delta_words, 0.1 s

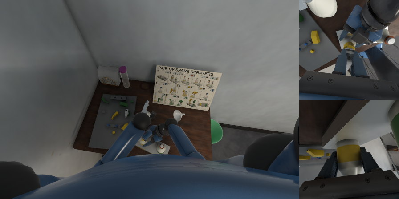R -39 923 201, -72 64 -25, 34 1 -94, 56. L -37 797 202, -2 100 0, 67 1 -75, 17. Base. Camera 990, 0 88 47, 100 0 0

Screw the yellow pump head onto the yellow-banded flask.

R right 0 tipaway 0 close 10 L away 1 close 17 B500500500
